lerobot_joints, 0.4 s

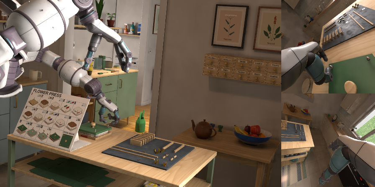R joints 96 105 -40 124 -79 88 -157, 392 -514 532, 1 -1 -100, 100 0 1, 119, tips 21 -14 152, 30 130 154, 6 130 155. L joints 112 69 -120 112 56 -35 30, 656 345 69, 6 11 -99, -88 48 -1, 15, tips 24 -33 133, 26 -82 135, 9 -54 93. Torso joints 532. Base. Camera 69 -1783 687, 34 92 -18, 94 -33 8
{"right_j1.pos": 95.9, "right_j2.pos": 105.1, "right_j3.pos": -39.7, "right_j4.pos": 124.1, "right_j5.pos": -78.7, "right_j6.pos": 87.8, "right_j7.pos": -156.5, "right_grip.pos": 100, "right_thumb_x.pos": 21.3, "right_thumb_y.pos": -13.6, "right_thumb_z.pos": 151.9, "right_index_x.pos": 29.9, "right_index_y.pos": 129.6, "right_index_z.pos": 153.6, "right_middle_x.pos": 5.8, "right_middle_y.pos": 130.3, "right_middle_z.pos": 154.5, "left_j1.pos": 111.6, "left_j2.pos": 69.2, "left_j3.pos": -120.1, "left_j4.pos": 112.0, "left_j5.pos": 56.2, "left_j6.pos": -34.7, "left_j7.pos": 30.5, "left_grip.pos": 12, "left_thumb_x.pos": 23.9, "left_thumb_y.pos": -33.2, "left_thumb_z.pos": 133.2, "left_index_x.pos": 25.9, "left_index_y.pos": -82.4, "left_index_z.pos": 135.3, "left_middle_x.pos": 8.6, "left_middle_y.pos": -54.3, "left_middle_z.pos": 92.6, "t1.pos": 531.6, "forward.pos": 0.0, "left.pos": 0.0, "turn_left.pos": 0.0}

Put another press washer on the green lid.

{"right_j1.pos": 95.7, "right_j2.pos": 105.2, "right_j3.pos": -40.1, "right_j4.pos": 123.9, "right_j5.pos": -78.8, "right_j6.pos": 87.5, "right_j7.pos": -156.8, "right_grip.pos": 100, "right_thumb_x.pos": 21.2, "right_thumb_y.pos": -13.5, "right_thumb_z.pos": 151.9, "right_index_x.pos": 30.0, "right_index_y.pos": 129.5, "right_index_z.pos": 153.6, "right_middle_x.pos": 5.7, "right_middle_y.pos": 130.2, "right_middle_z.pos": 154.5, "left_j1.pos": 112.0, "left_j2.pos": 63.8, "left_j3.pos": -121.0, "left_j4.pos": 110.3, "left_j5.pos": 59.0, "left_j6.pos": -33.2, "left_j7.pos": 28.9, "left_grip.pos": 13, "left_thumb_x.pos": 24.0, "left_thumb_y.pos": -33.1, "left_thumb_z.pos": 133.1, "left_index_x.pos": 25.9, "left_index_y.pos": -82.5, "left_index_z.pos": 135.3, "left_middle_x.pos": 8.6, "left_middle_y.pos": -54.4, "left_middle_z.pos": 92.8, "t1.pos": 532.0, "forward.pos": 0.0, "left.pos": 0.1, "turn_left.pos": 0.0}
